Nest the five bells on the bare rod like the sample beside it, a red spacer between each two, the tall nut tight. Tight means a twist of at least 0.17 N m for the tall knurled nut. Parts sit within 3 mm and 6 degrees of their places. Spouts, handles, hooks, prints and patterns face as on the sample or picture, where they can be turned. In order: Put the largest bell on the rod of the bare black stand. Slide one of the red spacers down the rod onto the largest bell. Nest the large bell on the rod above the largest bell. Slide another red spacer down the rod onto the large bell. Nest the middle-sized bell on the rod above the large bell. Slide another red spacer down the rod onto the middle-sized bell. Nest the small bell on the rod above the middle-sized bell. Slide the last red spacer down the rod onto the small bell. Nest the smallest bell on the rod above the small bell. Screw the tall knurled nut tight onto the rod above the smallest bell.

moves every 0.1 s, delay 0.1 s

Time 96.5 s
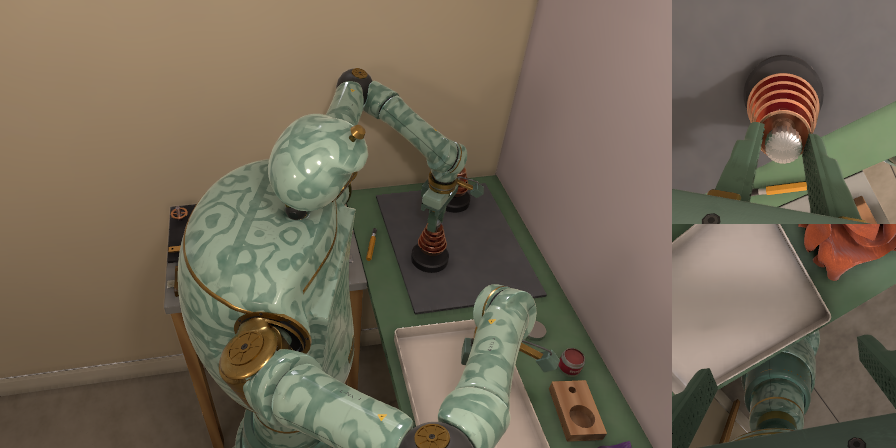C544 R565732382499600500481500402110e530666319 L565761514499600499473499404032e513689562

L499500500500443500500
L500500500500442500500
L500499500500442500500e500502501
L500499500500443500500
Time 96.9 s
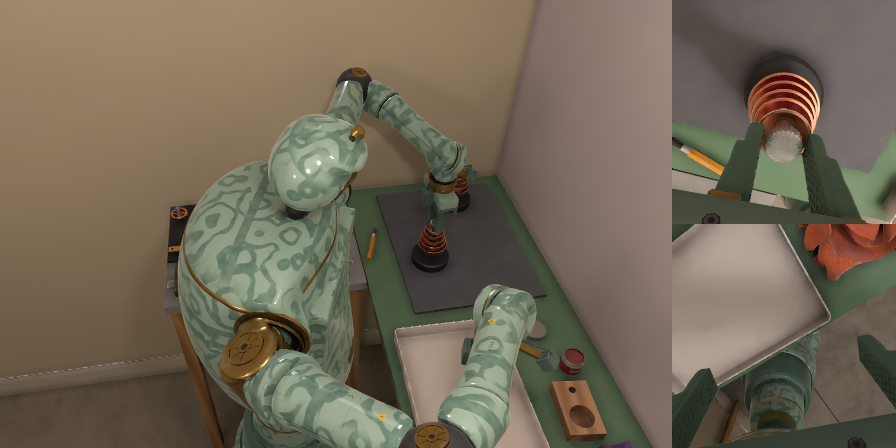C544 R565732382499600500481500402110e530666319 L565761515499600499553500415032e513689562

L500500499500443500500
L499500500500443500500
L500499500500443500500
L500499500500443501500
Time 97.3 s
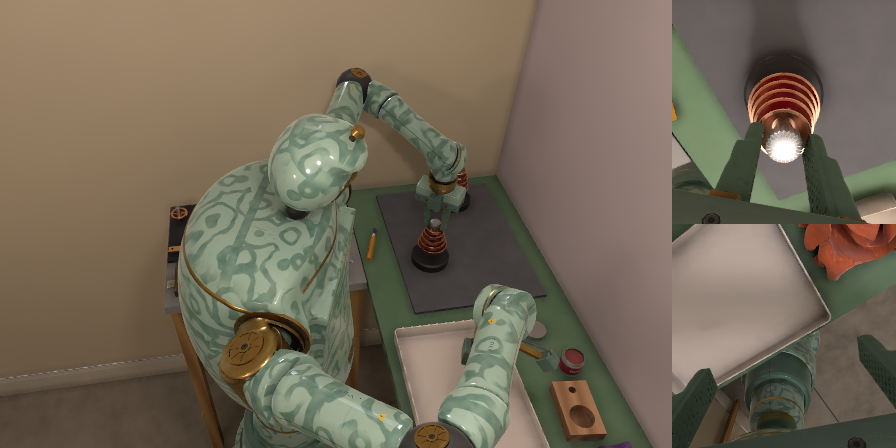C544 R565732382499600500481500402110e530666319 L565761515500600499598500482032e513689562

L499500500500443501500
L499500500500443500500
L500500500500443500500
L500500500500443500500
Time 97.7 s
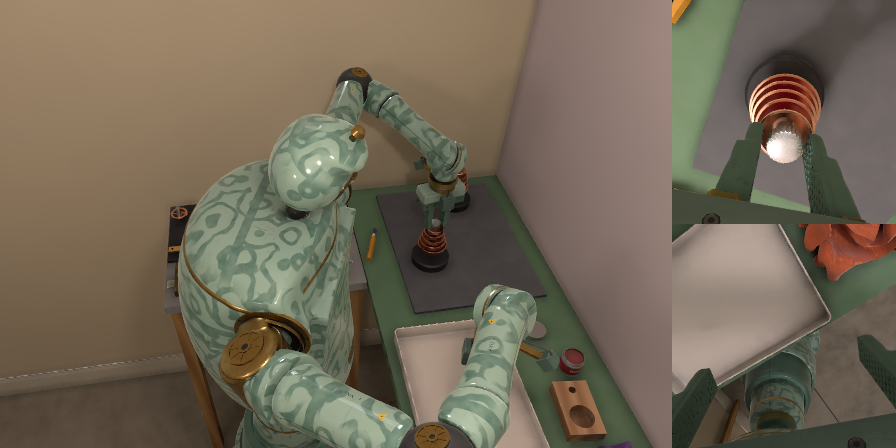C544 R565732382499600500481500402110e530666319 L565761515500600499579501561032e513689562

L500500500500442500500
L499499500500442500500e499502501
L499499500500443500500
L500499500500443500500
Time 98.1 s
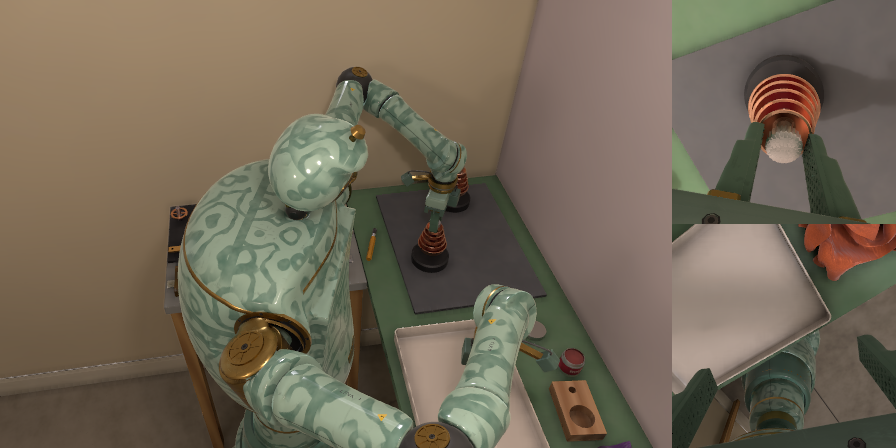C544 R565732382499600500481500402110e530666319 L565761515500600500507500600032e513689562

L500500500500443500500
L500500499499443500500
L499500499499443500500
L499500500500443500500
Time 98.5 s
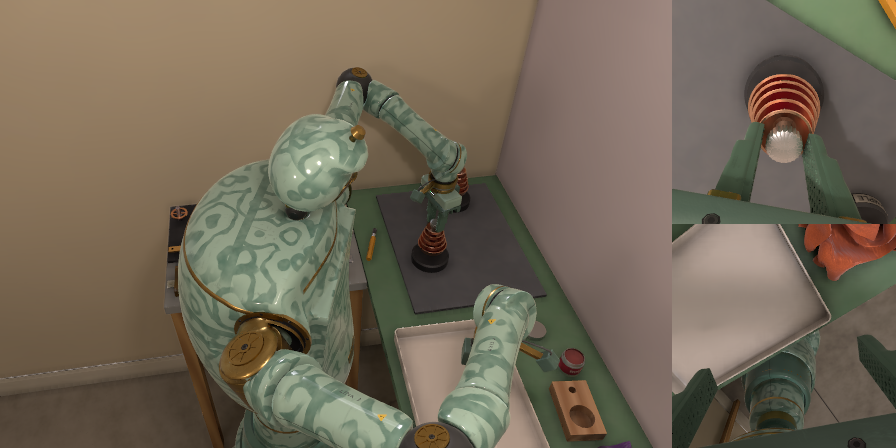C544 R565732382499600500481500402110e530666319 L565761514500600499431501573032e513689562

L500499500500443500500
L500499500500447500500
L500500500500466500500
L499500500500487500500
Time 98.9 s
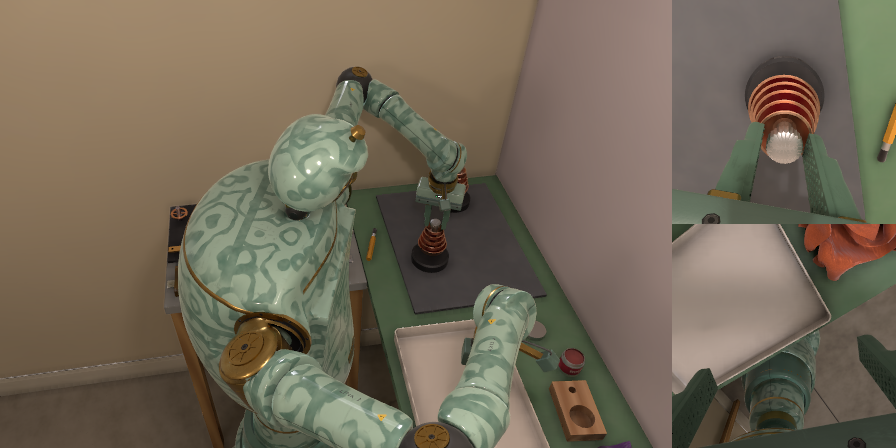C544 R565732382499600500481500402110e530666319 L565761514500600500401500511032e513688562

hold
L500499500500500500500
hold
L500500500500504500490
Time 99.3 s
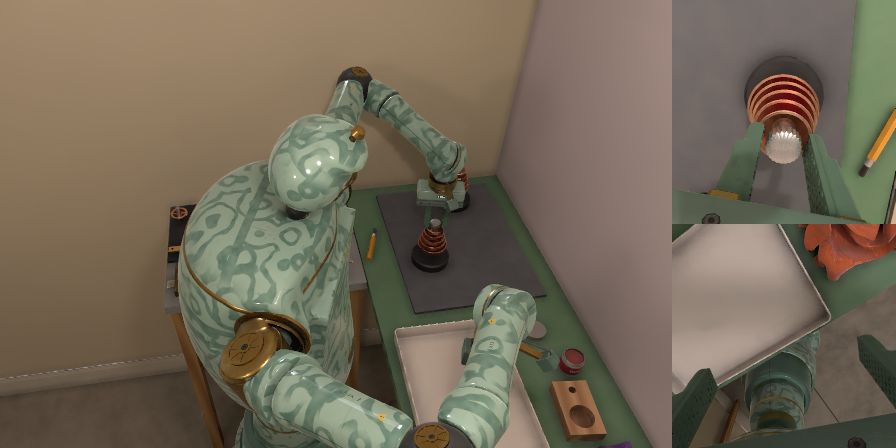C544 R565732382499600500481500402110e530666319 L565761514500600499400500509032e513688562

L499500500500523500500
L500500500500544500500
L500500500500555500500
L500500500500557500500
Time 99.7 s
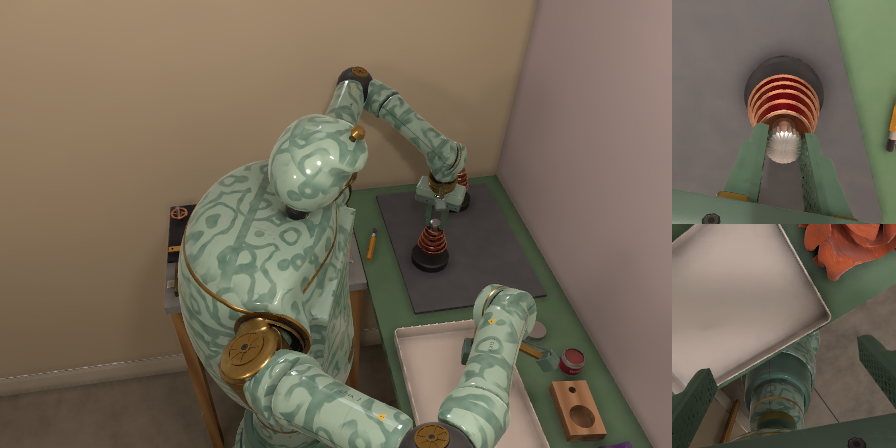C544 R565732382499600500481500402110e530666319 L565761514500600499419500558025e513688562

L500500500500558500500e499503501
L500500500500557500500
L500500500500557500500
L500500500500557499500
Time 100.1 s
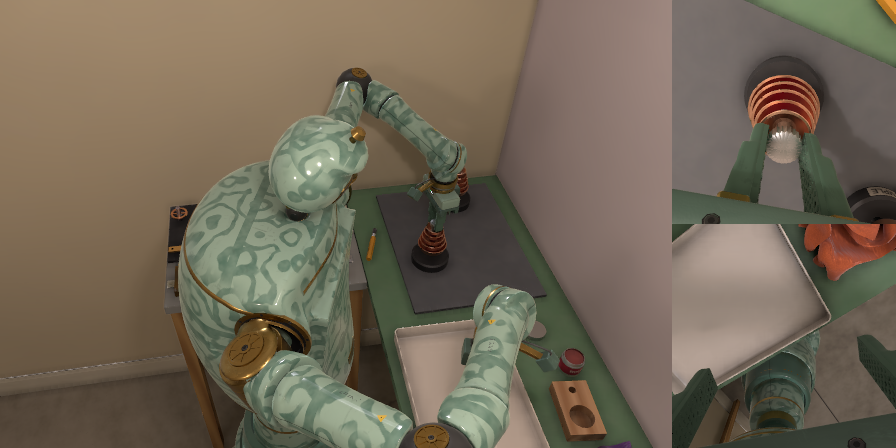C544 R565732382500600500481500402110e530666319 L565761515499600499488501599025e513689562

L500500500500557499500
L500500500500557500500
L500500500500558500500
L500500499500558500500
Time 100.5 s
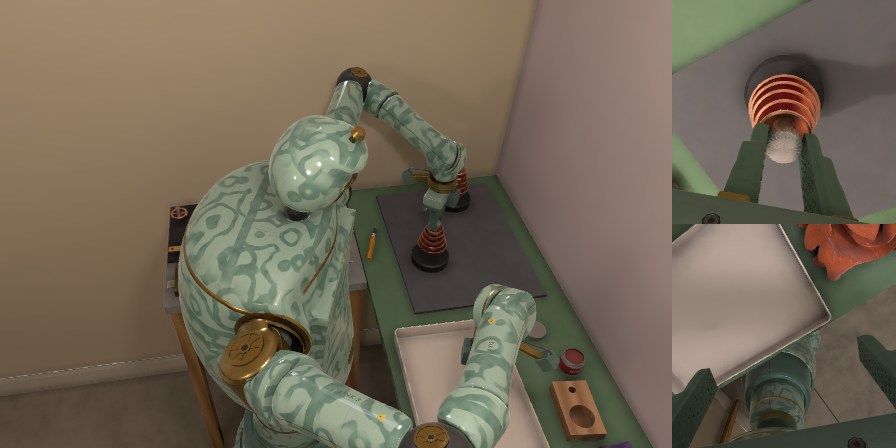C544 R565732382499600500481500402110e530666319 L565761515500600499566501575025e513689562

L500500499500557500500
L500500499500557500500
L500500499500557500500
L500500499500557499500
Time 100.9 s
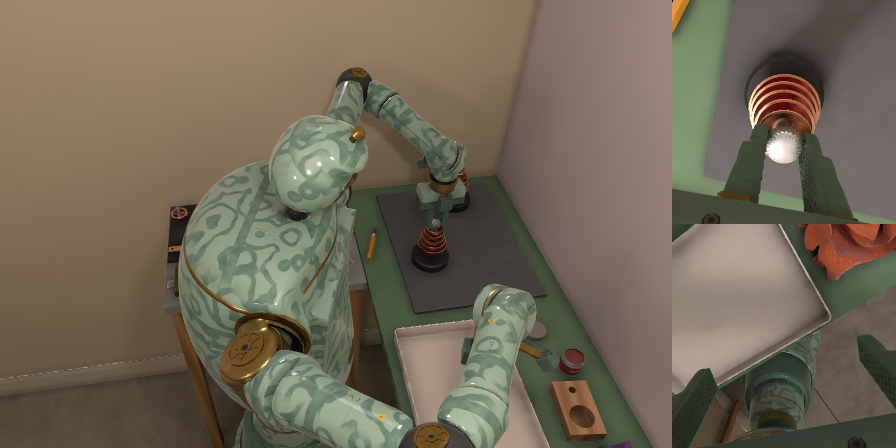C544 R565732382499600500481500402110e530666319 L565761515499600499600501501025e513689562

L499500499500557499500
L499500499500557500500
L499500499500557500500
L499500499500557500500e500503501
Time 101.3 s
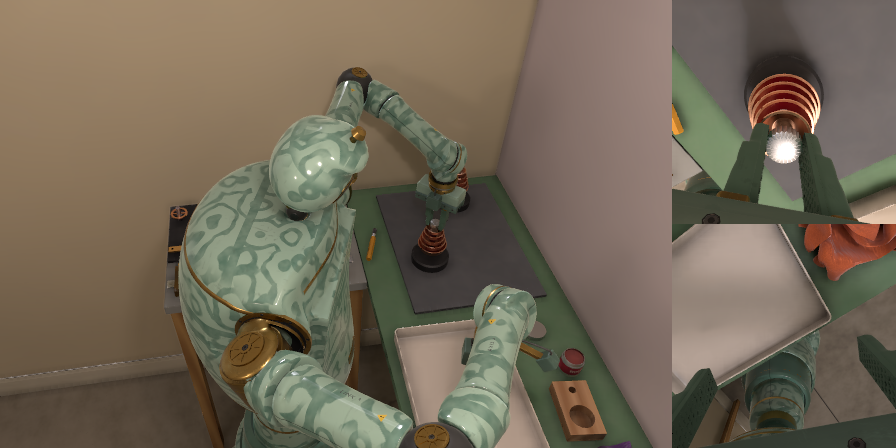C544 R565732382499600500481500402110e530666319 L565761515499600499561500420025e513689562

L499500499500558500500
L499500499500558500500
L499500499500557500500
L499500500500557500500
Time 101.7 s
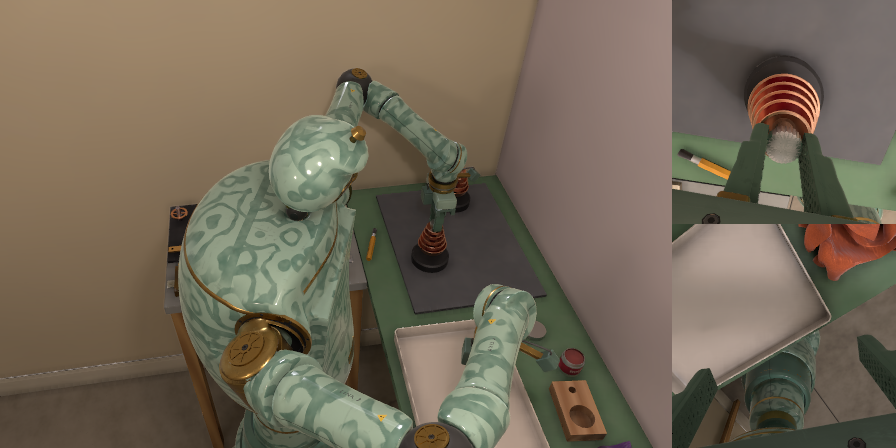C544 R565732382499600500481500402110e530666319 L565761515499600500481499402025e513689562

L499500500500557500500
L499500500500550500510
L499500500500511500507
L499500500500469500500
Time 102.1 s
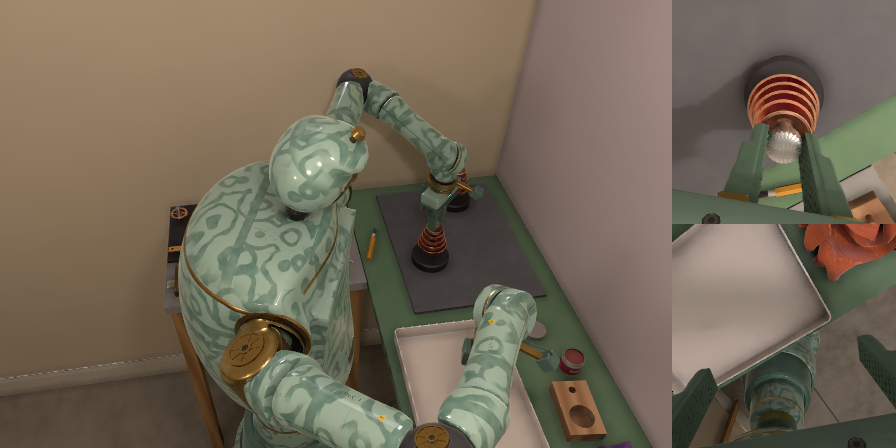C544 R565732382499600500481500402110e530666319 L565762514499600500439499421035e513689562

L500500500500447500500
L500500500500443500500
L500499500500443500500
Re501500500 L500499500500443500500e499503500
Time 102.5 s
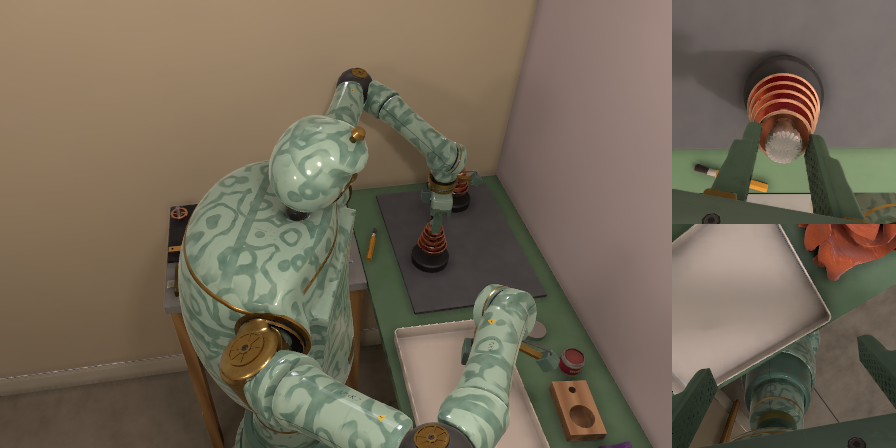C544 R565732382499600500481500402110e530666319 L565762515499600499514499401032e513689562

L500500500500443500500
L500500499500443500500
L499500500500442501500
L500499500500442500500
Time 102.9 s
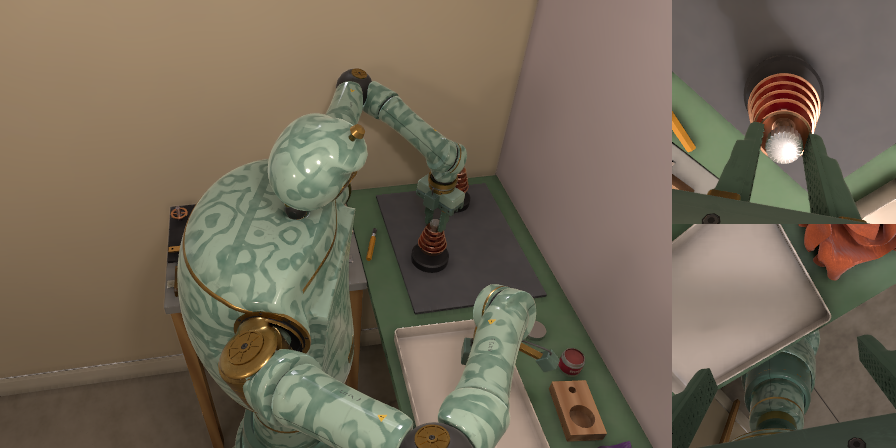C544 R565732382499600500481500402110e530666319 L565762514499600499588500453032e513690562

L500499500500443500500
L499500500500443500500
L499500500500443500500
L499500500500443500500
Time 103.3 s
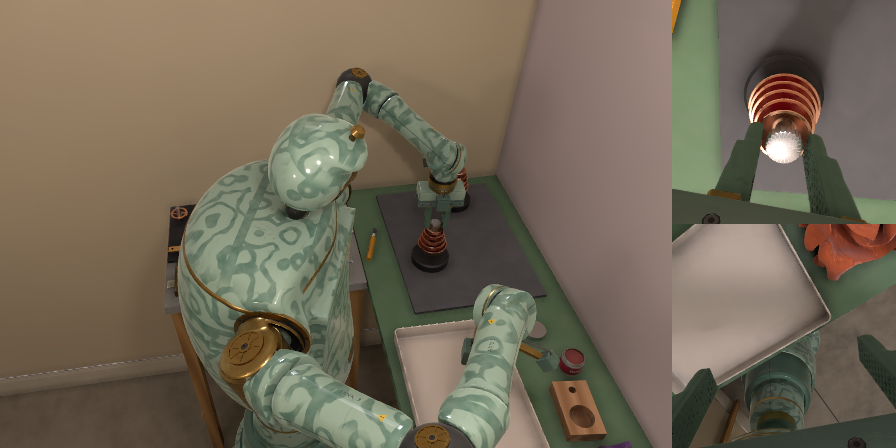C544 R565732382499600500481500402110e530666319 L565762515500600499594500534032e513689562

L500499500500443500500
L500499500500443501500
L500500500500443501500
L500500500500443500500
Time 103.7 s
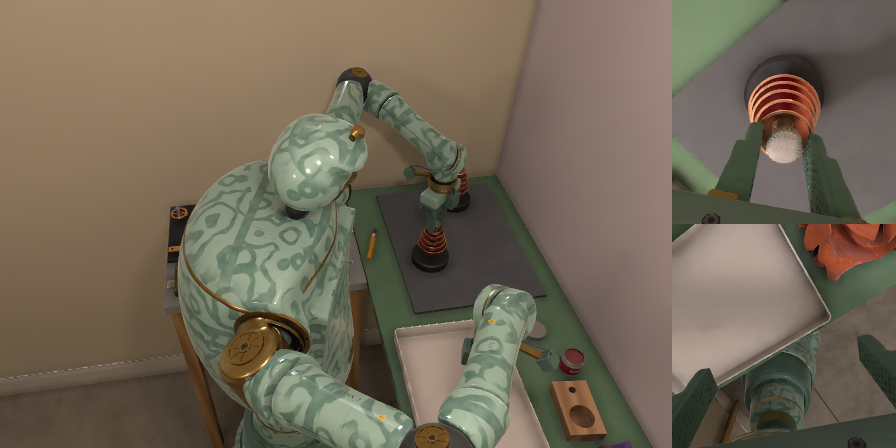C544 R565732382499600500481500402110e530666319 L565762515499600500538501592032e513689562

L499500499500443500500
L499499499500443500500
L499499500500442500500e499502501
L500499500500443500500
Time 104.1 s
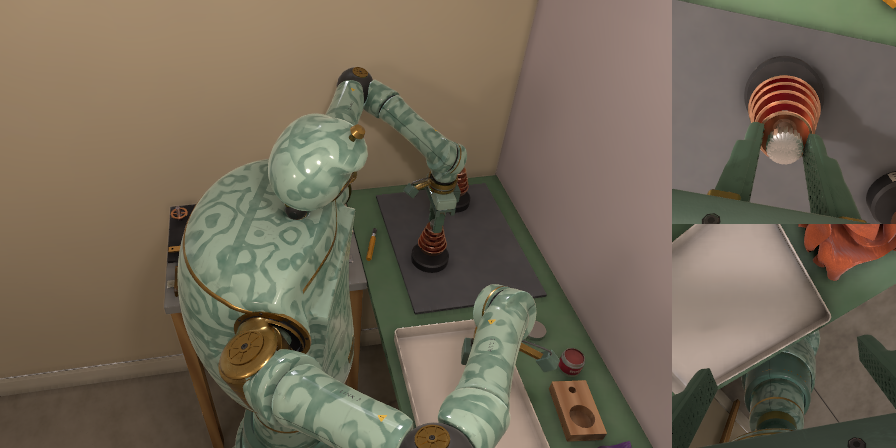C544 R565732382499600500481500402110e530666319 L565762514499600500457500590032e513689562

L500500500500443500500
L500500500500443500500
L500500500500443500500
L500499500500450500487
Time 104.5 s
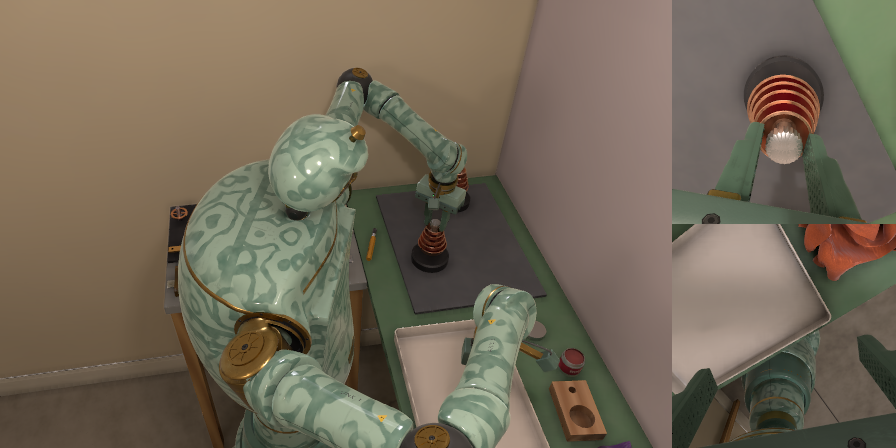C544 R565732382499600500481500402110e530666319 L565762514499600500408499539032e514689562

L499500500500488500500
L500500500500530499500
L500500500500552499500
L500501500500556500500
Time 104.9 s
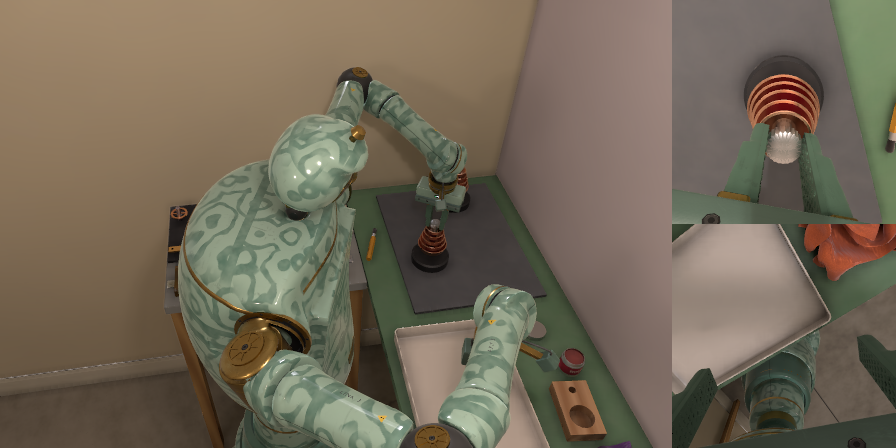C544 R565732382499600500481500402110e530666319 L565762515500600500418500557025e513689562

L500501500500556500500
L500501500500556500500
L500502500500556500500
L500502500500556500500
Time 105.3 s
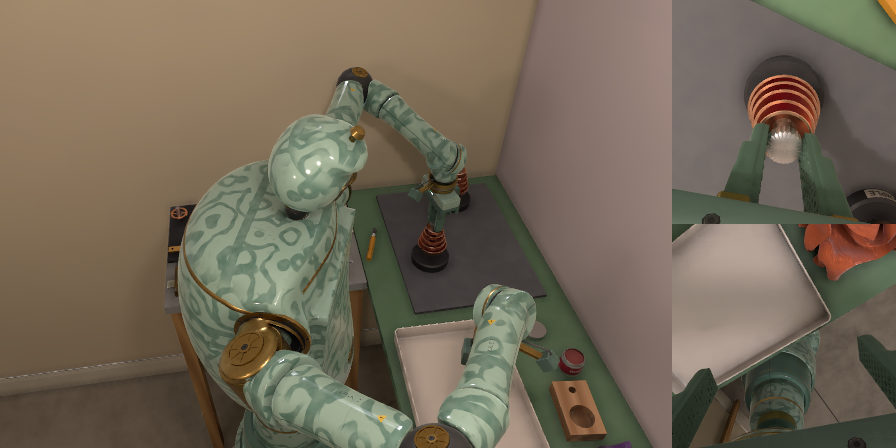C544 R565732382499600500481500402110e530666319 L565762515500600500496500600025e513689562

L500502500500556500500
L500502500500556500500
Re500500499 L500502500500556500500e499504500
Re499497500 L500502500500556500500
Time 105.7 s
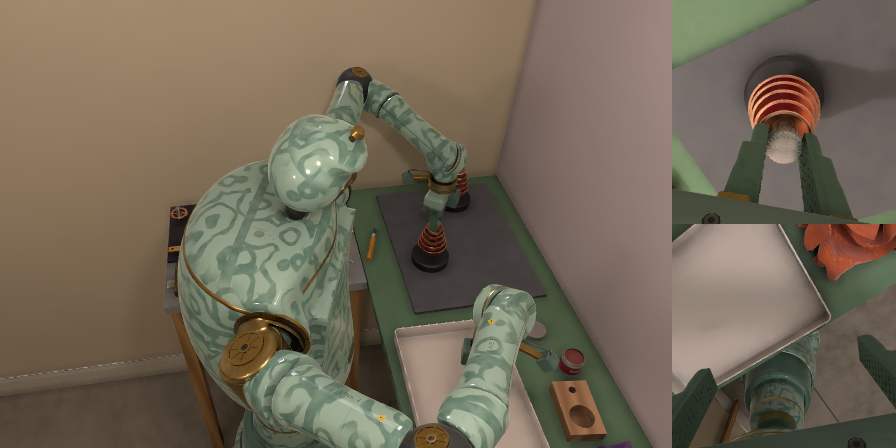C544 R565732382499600500481500402110e530666319 L565762515500600499562501578025e513689562

L500502499500556500500
L500502499500556500500
L500502499500556500500
L500502500500556500500
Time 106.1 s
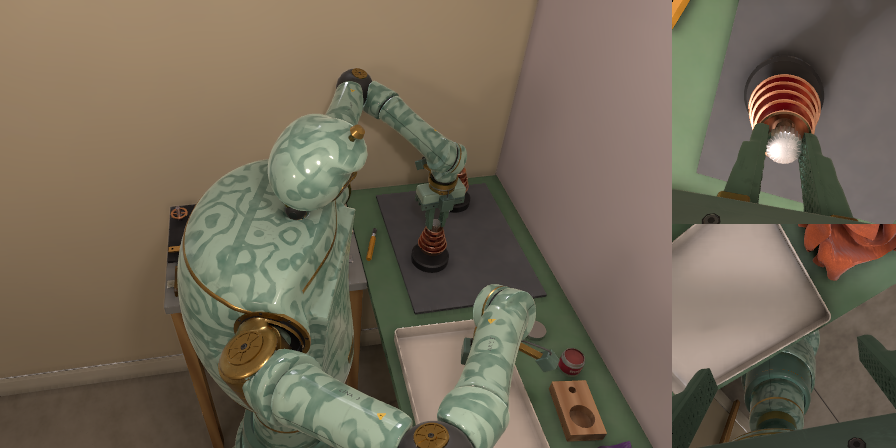C544 R565732382499600500481500402110e530665319 L565762515499600500600501508025e513689562

L499502500499556500500
L499502500500557500500
L500502499500556500500
L500502499500556500500
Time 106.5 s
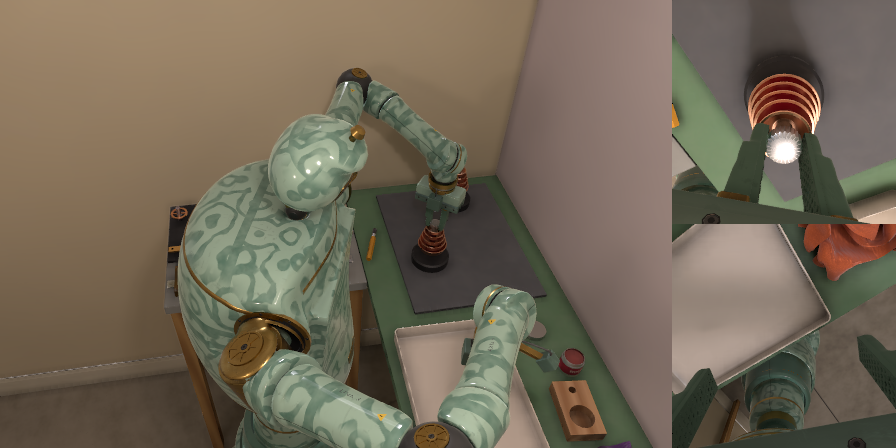C544 R565732382499600500481500402110e530665319 L565762515499600500567500426025e513689562

L499502499500556500500
L499502500500556500500
L499502500499556500500
L499502500500556500500
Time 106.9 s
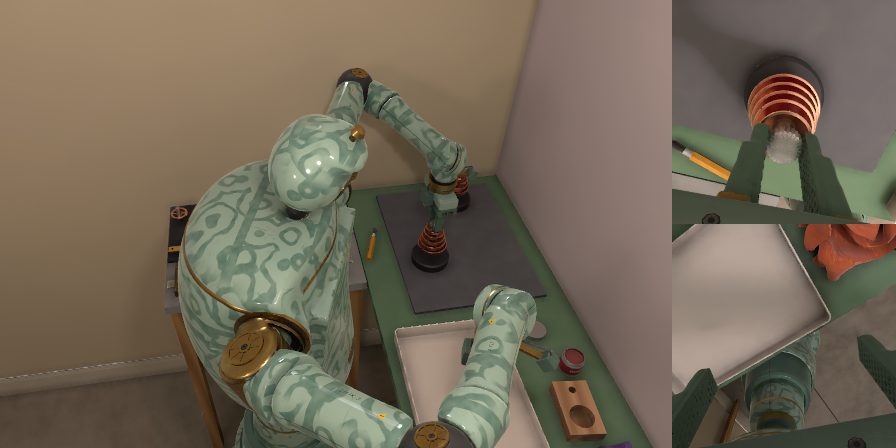C544 R565732382499600500481500402110e530665319 L565762515499600499501499400025e513689562

L499503500500556500500
L499503500500556500500
L499503500500556500500
L499502500500553500500
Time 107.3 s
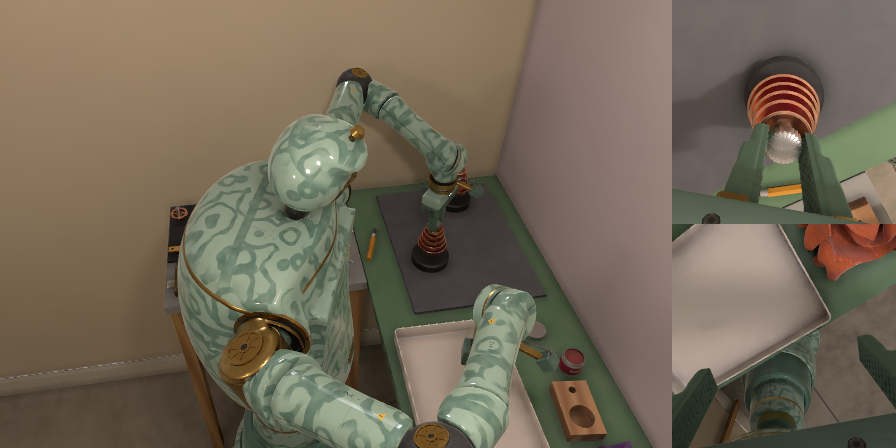C544 R565732382499600500481500402110e530665319 L565762515500600500428500430025e513689562

L500502500500534500500
hold
L500500500500495500500
hold
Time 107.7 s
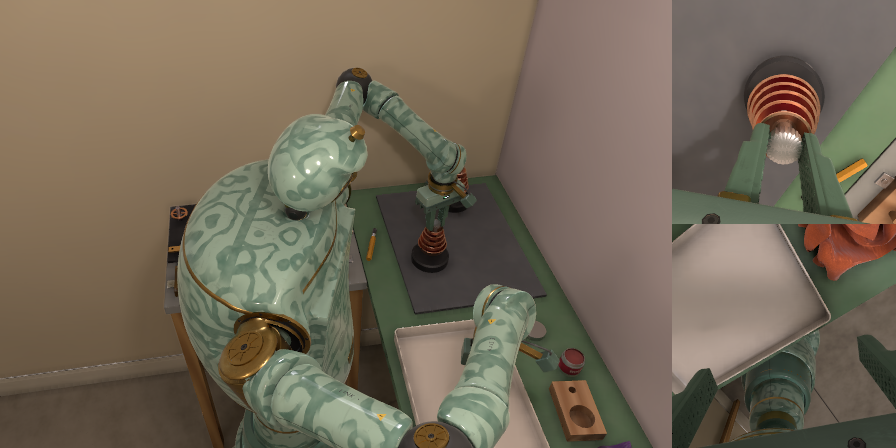C544 R565732382499600500481500402110e530665319 L565762515500600500412500452024e513689562

hold
hold
hold
L500499500500476500510
L499499500500453500508
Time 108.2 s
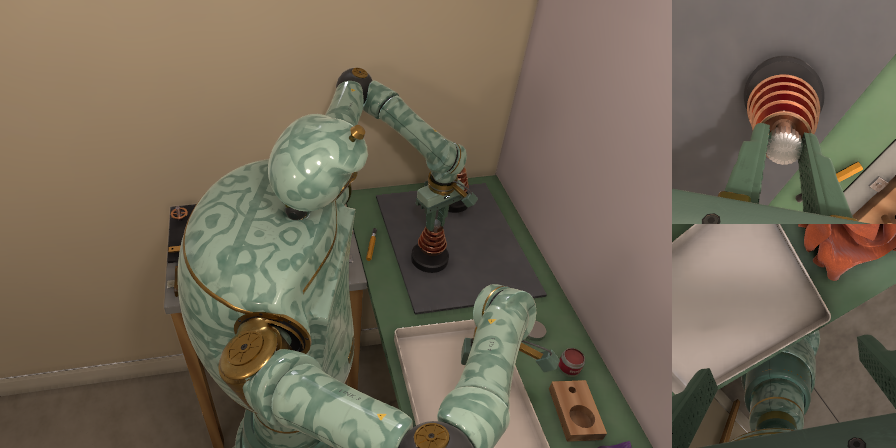C544 R565732382499600500481500402110e530665319 L565762515500600499420500440033e513689562

L499500500500444500500
L499500500500448500500
L500500500500466500500
hold
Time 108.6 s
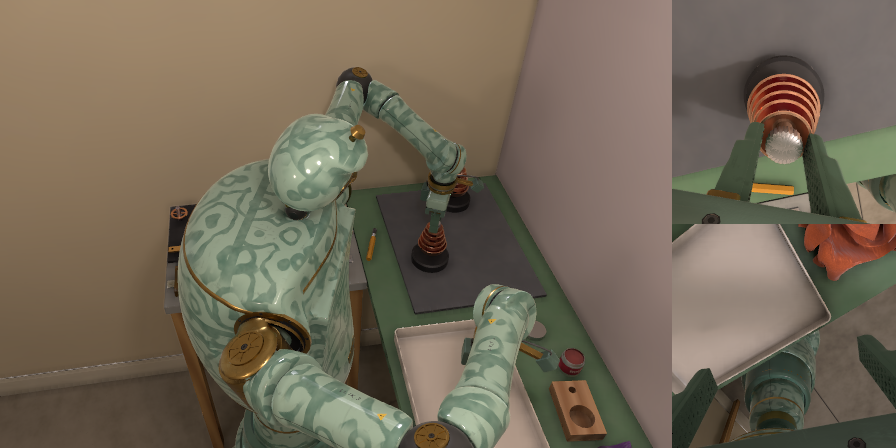C544 R565732382499600500481500402110e530665319 L565762515500600500479499402032e513689562

L500500500500498500500
L500499500500500500485
hold
hold
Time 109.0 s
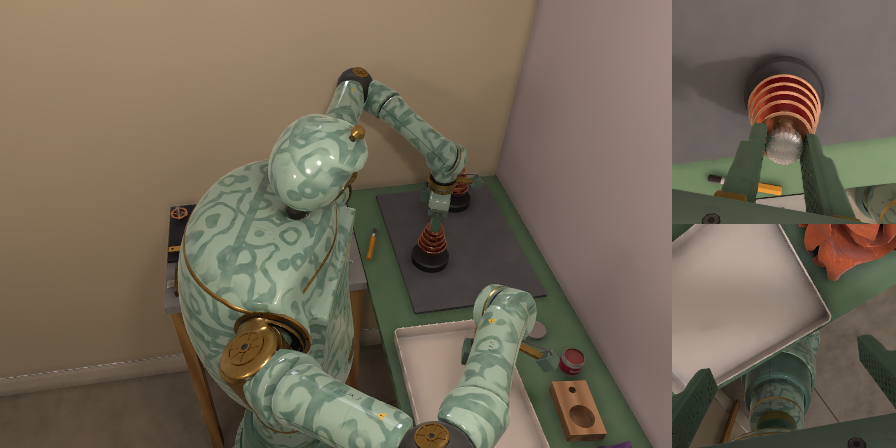C544 R565732382499600500481500402110e530665319 L565762515500600499479499402025e514689562

hold
L499500500500501500500
L499500500500506500500
L499501500500512500504
L500501500500515500500
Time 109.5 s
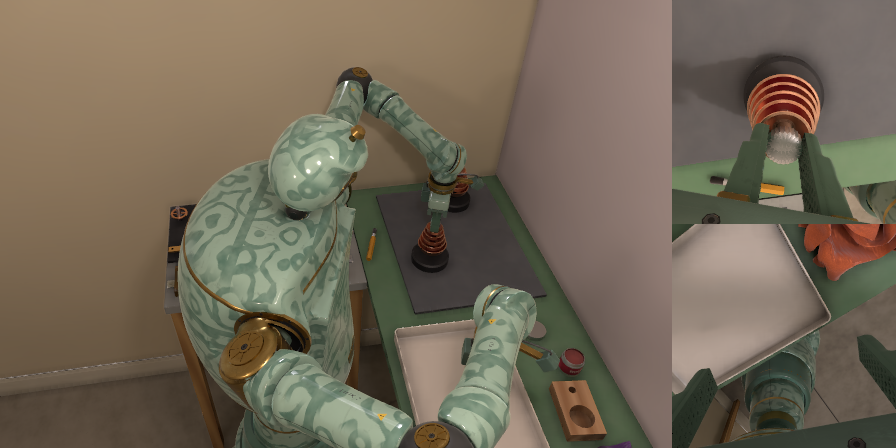C544 R565732382499600500481500402110e530665319 L565762515500600499469499405025e513689562

L500501500500514500500
L500501500500509500500
hold
hold
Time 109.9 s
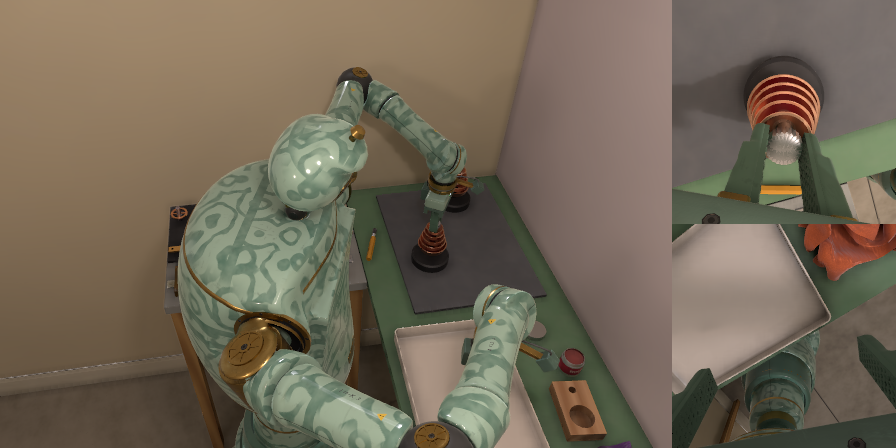C544 R565732382499600500481500402110e530665319 L565762515500600499460499409024e513689562

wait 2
L499502500500506500500
L499502500500512500500
L499502500500515500500
L500503500500515500500
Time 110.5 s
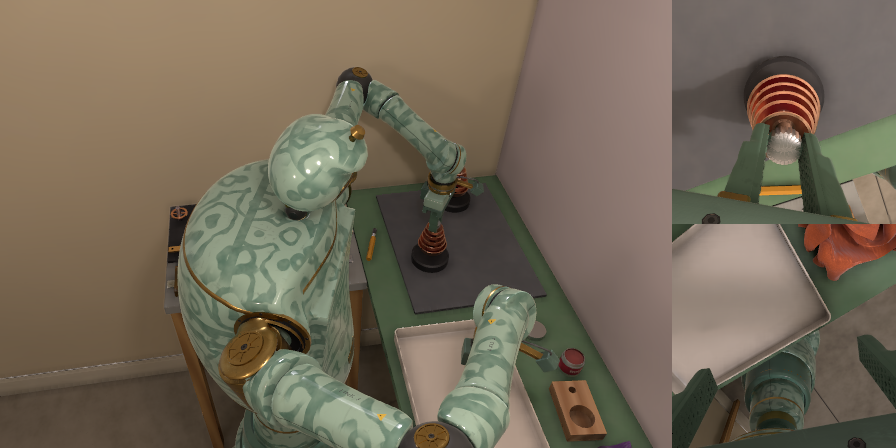C544 R565732382499600500481500402110e530665319 L565762515500600500448500414024e513689562

L500503500500510500500
hold
hold
L500500500500500500500
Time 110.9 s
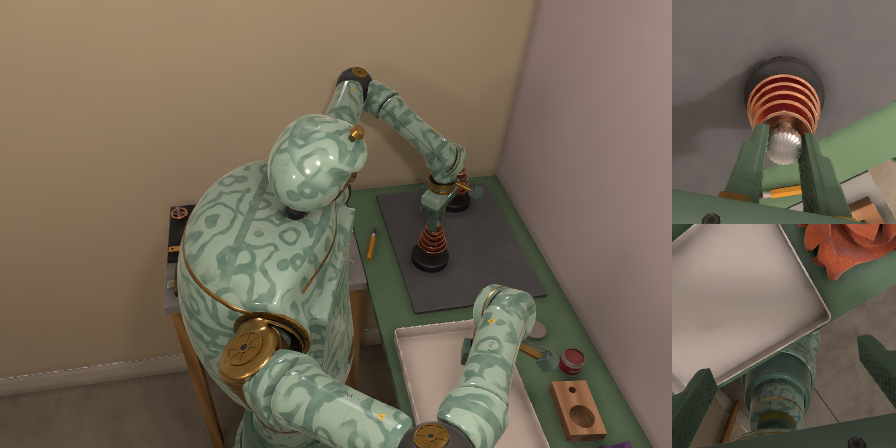C544 R565732382499600500481500402110e530665319 L565762515500600499442500419024e513689562

hold
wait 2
L500500500500500500516
hold
hold
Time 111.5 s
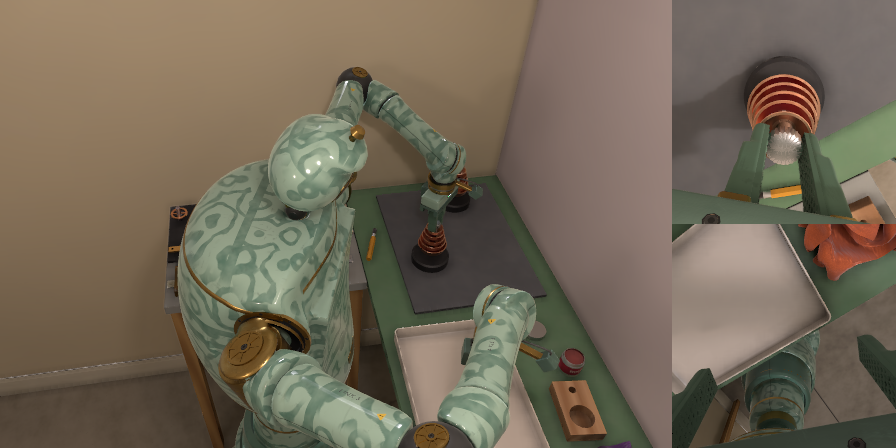C544 R565732382499600500481500402110e530665319 L565762515500600500442500419040e513689562

hold
L500499500
L499489500500501500500
L498476498
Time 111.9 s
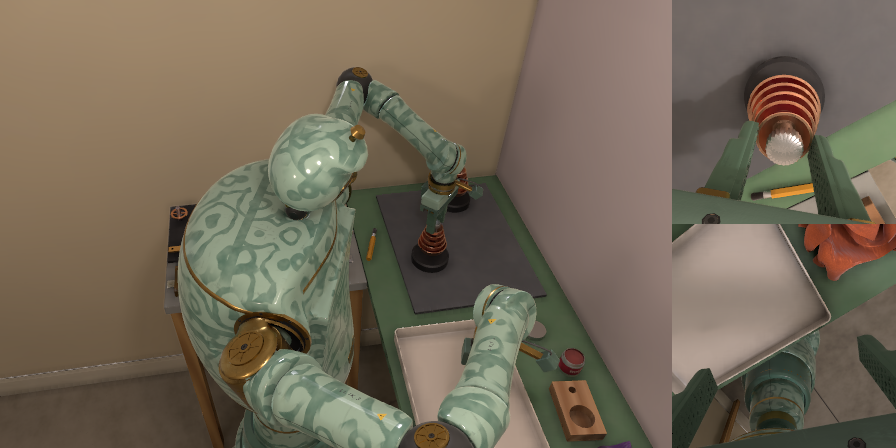C544 R565732382499600500481500402110e530665319 L565759515500600499441500419040e513688562

L494464495
L489457490
L486463487
L485474486
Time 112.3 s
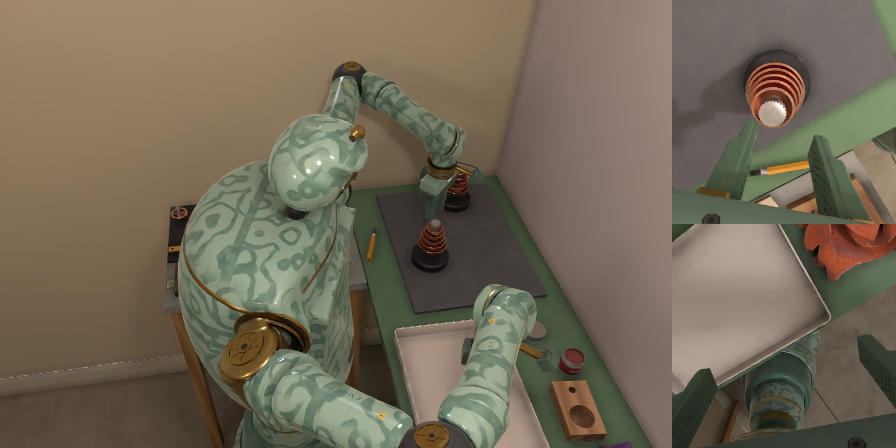C544 R565732382499600500481500402110e530665319 L561744510501600500441500419040e510684562

L489487490
hold
hold
hold
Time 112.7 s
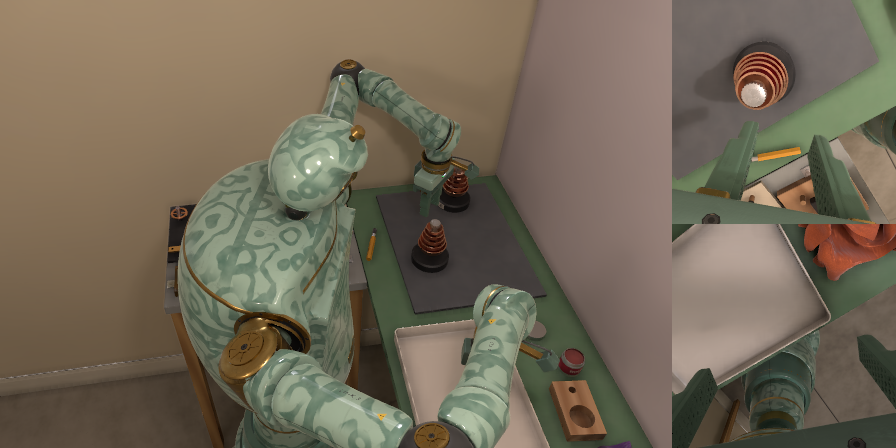C544 R565732382499600500481500402110e530665319 L559742509500600500441500419040e510684562

hold
hold
hold
hold
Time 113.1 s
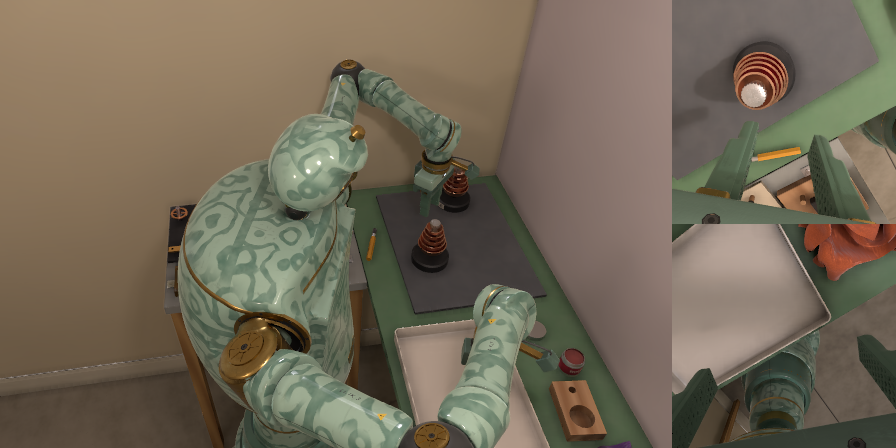C544 R565732382499600500481500402110e530665319 L559742509500600500441500419040e510684562

hold
hold
hold
hold
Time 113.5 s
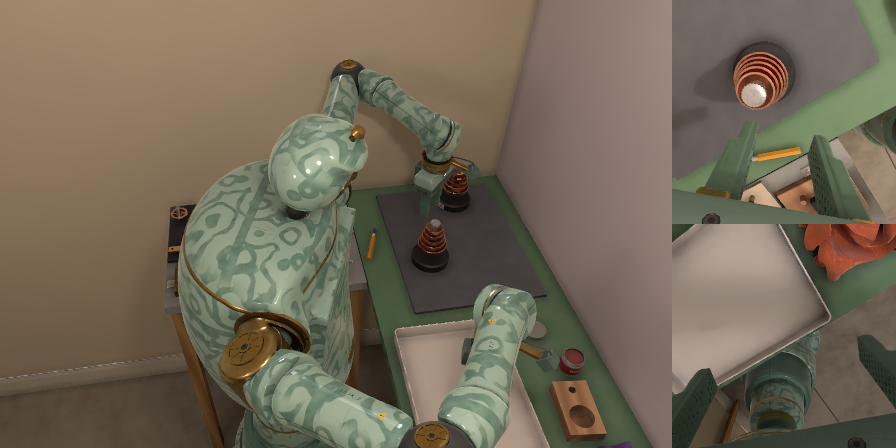C544 R565732382499600500481500402110e530665319 L559742509500600499441500419040e510684562

done
